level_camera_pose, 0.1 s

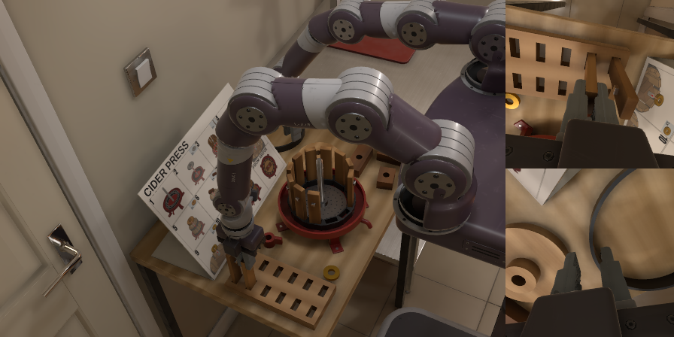R -25 1160 1243, -1 100 -1, -57 0 82, 25. L -147 1094 766, 0 100 0, -86 0 51, 11. Base. Camera 1219, -9 72 69, 99 12 0
R494790561499600499443500582025 L463773442500600500414500551011 B500500500

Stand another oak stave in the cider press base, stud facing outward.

L463772442500600500414500551000
